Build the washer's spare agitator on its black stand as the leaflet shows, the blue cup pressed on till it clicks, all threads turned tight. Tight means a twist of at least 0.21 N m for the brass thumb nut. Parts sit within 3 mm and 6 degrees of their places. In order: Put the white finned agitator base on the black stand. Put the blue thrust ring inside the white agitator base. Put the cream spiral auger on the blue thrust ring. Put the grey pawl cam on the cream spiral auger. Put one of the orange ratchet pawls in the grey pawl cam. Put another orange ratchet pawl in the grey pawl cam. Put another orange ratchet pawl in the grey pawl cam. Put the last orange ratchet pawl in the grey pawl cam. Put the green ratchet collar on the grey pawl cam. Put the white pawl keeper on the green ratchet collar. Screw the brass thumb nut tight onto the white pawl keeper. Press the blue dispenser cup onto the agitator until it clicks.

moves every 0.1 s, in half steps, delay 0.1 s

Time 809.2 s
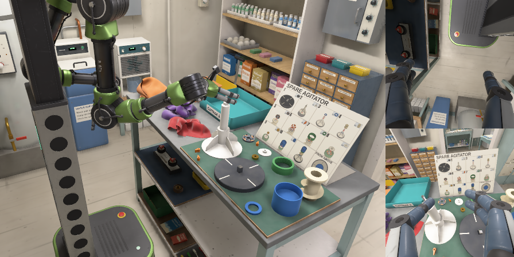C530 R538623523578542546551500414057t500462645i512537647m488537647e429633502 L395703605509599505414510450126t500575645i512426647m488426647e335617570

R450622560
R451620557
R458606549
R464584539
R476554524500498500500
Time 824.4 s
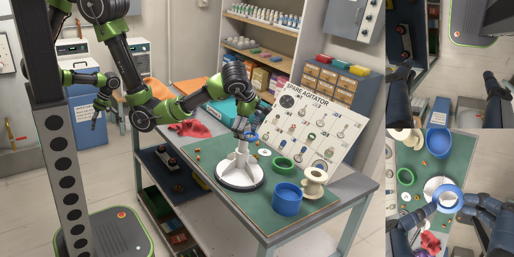C530 R552633475510599497431505428043t500469629i512530631m488528631e467626489 L395703605509599505414510450126t500575645i512426647m488426647e335617570

R505432601507532514500
R506486591505520513500
R504530570
R500560540
R498566519
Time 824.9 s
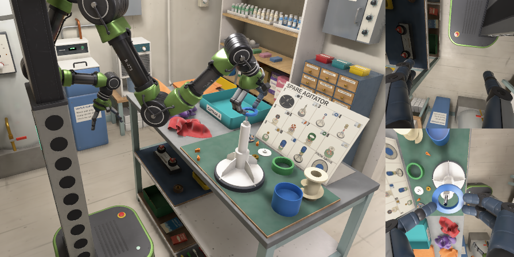C530 R553623492501600500417501444043t500469629i512530631m488528631e474624494 L395703605509599505414510450126t500575645i512426647m488426647e335617570

R496550506500500500500
hold
hold
hold
hold
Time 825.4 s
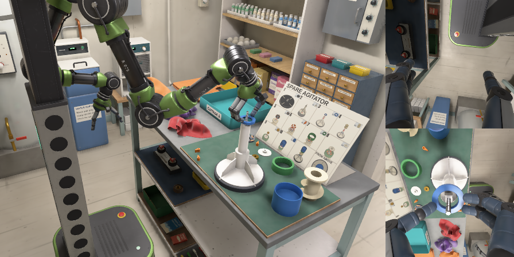C530 R553632494500600500417500444043t500469629i512530631m488528631e469626496 L395703605509599505414510450126t500575645i512426647m488426647e335617570

hold
R496502500
R496504500t500505499i500496499m500496499
R496514502
R496522502t500504499
R496524502i500497499
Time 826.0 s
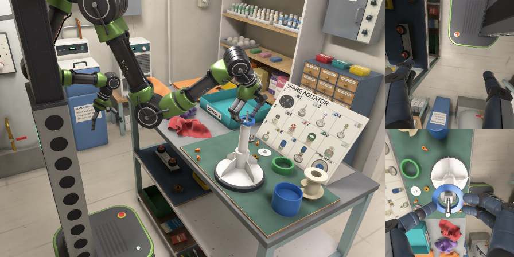C530 R553633494501600500417500444043t500469629i512530631m488528631e468627496 L395703605509599505414510450126t500575645i512426647m488426647e335617570

R496522500m500497499
R497520499
R497520499
R497526499
R499528498503500501500
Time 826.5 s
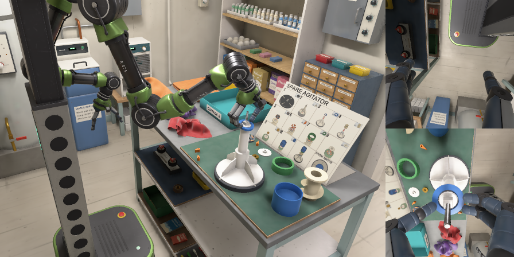C530 R552638495500600500417500444043t500469629i512530631m488528631e465628496 L395703605509599505414510450126t500575645i512426647m488426647e335617570

R501528497514500506500
R500526496526500511500
R502522495537500515500
R502524495540500517500
R502526495538500517500
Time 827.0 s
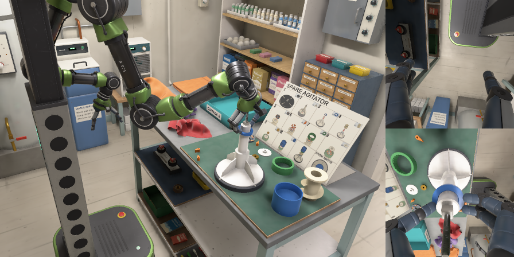C530 R552644495494599514417503445043t500469629i512530630m488528631e466627493 L395703605509599505414510450126t500575645i512426647m488426647e335617570

R500532496531500513500
R500544496523500510500
R499554498517500507500
R499558498512500505500
R497554499509500504500t500503499i500497499
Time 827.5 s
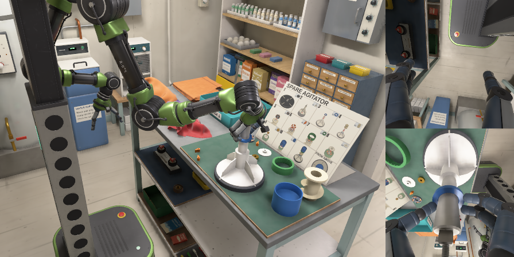C530 R553651494486594531417506445042t500469629i512530631m488526630e467626491 L395703605509599505414510450126t500575645i512426647m488426647e335617570

R497538499t500501500i500499500
Rt500499500i500501500m500502500
Rt500497500i500502501m500503500
Rt500496502i500504503m500505500
Rt500494505i500505505m500509505
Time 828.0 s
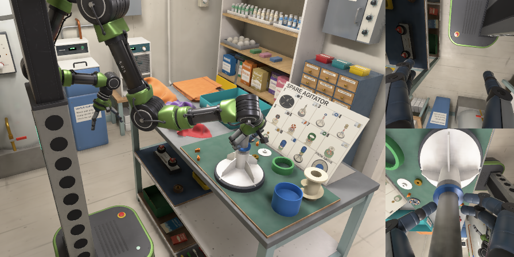C530 R553658494484593535416506445043t500469629i512531631m488526630e467627491 L395703605509599505414510450126t500575645i512426647m488426647e335617570

Rm500508506
hold
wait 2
Rt500500501
Rt500495505i500505504m500505504
Rt500483510i500517510m500517510
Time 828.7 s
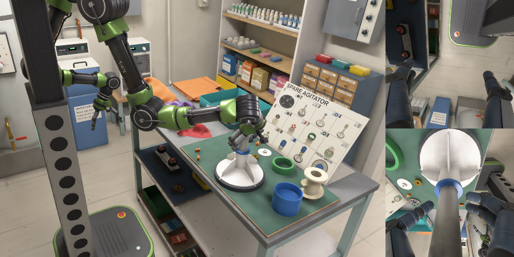C530 R553658494484593534416506445058t500462636i512537636m488537637e467627491 L395703605509599505414510450126t500575645i512426647m488426647e335617570

Rt500474511i500529511m500529511
Rt500468507i500527508m500527508
Rt500478502i500522502m500522502
Rt500487499
Rm500506499
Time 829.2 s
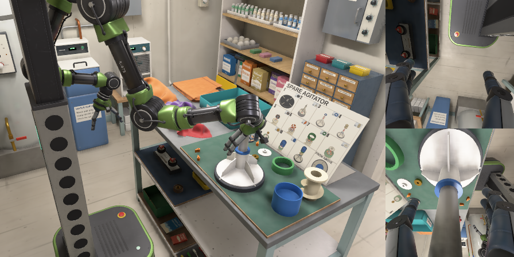C530 R553658494484593534416506445126t500427646i512573647m488572647e467627491 L395703605509599505414510450126t500575645i512426647m488426647e335617570

hold
R499498498
R508492480
R521486458498498496500t500504500i500496500m500496500
R542482442489492492500t500512500i500488500m500488500
R560482438478484489500t500512500
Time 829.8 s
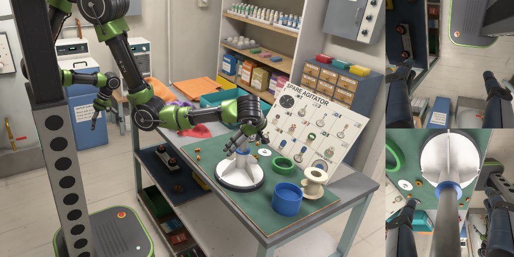C530 R555657490485593534417507445126t500427646i512572647m488572647e470625488 L395703605509599505414510450126t500575645i512426647m488426647e335617570

R568486449472478485500t500511499i500490499m500489499
R569492464468474481500t500503500i500501500m500501500
R566496475466472477500t500509501i500493501m500493501
R566498480465472475500t500504500i500497500m500497500
R569498480467472474500t500504500i500497500m500496500
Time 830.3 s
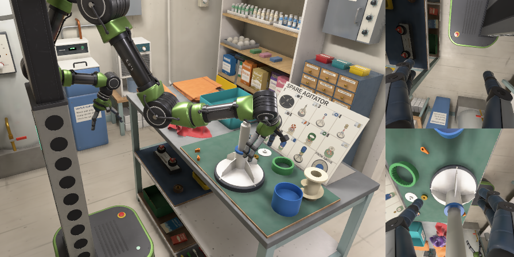C530 R567656482491598516426504433106t500439646i512562647m488562647e479621487 L395703605509599505414510450126t500575645i512426647m488426647e335617570

R572498479468472474500i500498499m500498499
R577500479470472473500t500510500i500494500m500494500
R579500475469470471500t500521500i500484501m500485501
R586502474470468468500t500503500i500498500m500497500
R589502472470466464500t500492499i500503499m500504499
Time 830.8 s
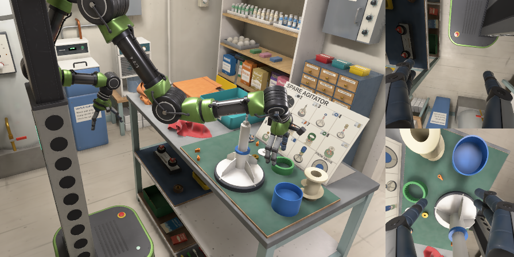C530 R585656476510599492443499418077t500456646i512549648m488549647e487616487 L395703605509599505414510450126t500575645i512426647m488426647e335617570

R591502471470464459500m500508499
R590502469470460455500
R588502470471458452500t500497500i500502500
R584502470475460452500
R570502475480464456500
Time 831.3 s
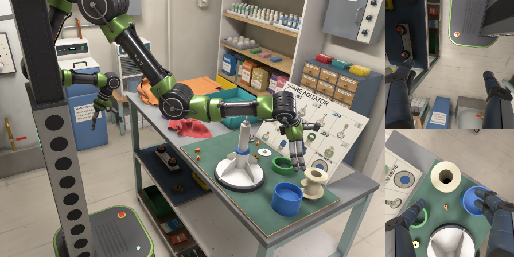C530 R605657470542589479466494406095t500444645i512555646m488555647e492612486 L395703605509599505414510450126t500575645i512426647m488426647e335617570

R554500479484470465500
R534498487490480476500
hold
hold
hold
